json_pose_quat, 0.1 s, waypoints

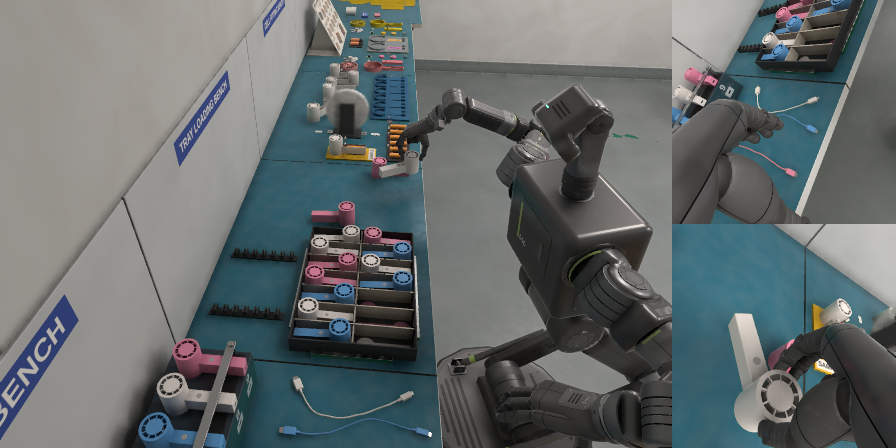R 248 -553 918, 0 0 -100, 89 -47 1, 43, tips 15 17 124, 24 75 125, 6 74 125, -10 40 59, -21 40 54. L 275 439 1032, 1 0 -100, -62 78 -1, 96, tips 15 12 123, 21 -106 124, 4 -106 125, -13 -107 122, -28 -104 102. Base. Camera 633 759 1736, -8 -77 -64, -100 10 0
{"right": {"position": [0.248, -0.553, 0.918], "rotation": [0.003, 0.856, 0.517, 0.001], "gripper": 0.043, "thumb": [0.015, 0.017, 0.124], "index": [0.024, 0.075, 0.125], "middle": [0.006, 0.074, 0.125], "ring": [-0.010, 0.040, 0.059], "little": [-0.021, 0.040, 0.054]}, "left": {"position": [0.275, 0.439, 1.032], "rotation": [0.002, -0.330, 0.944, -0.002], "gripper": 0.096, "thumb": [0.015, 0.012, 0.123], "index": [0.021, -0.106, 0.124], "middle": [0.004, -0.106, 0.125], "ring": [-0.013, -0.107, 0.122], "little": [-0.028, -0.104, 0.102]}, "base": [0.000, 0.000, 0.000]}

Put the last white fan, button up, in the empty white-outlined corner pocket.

{"right": {"position": [0.292, -0.438, 0.925], "rotation": [0.000, 0.709, 0.705, -0.008], "gripper": 0.028, "thumb": [0.017, 0.043, 0.118], "index": [0.022, 0.061, 0.122], "middle": [0.006, 0.061, 0.121], "ring": [-0.010, 0.040, 0.058], "little": [-0.021, 0.041, 0.052]}, "left": {"position": [0.275, 0.440, 1.031], "rotation": [0.001, -0.332, 0.943, 0.000]}, "base": [0.000, -0.001, 0.000]}
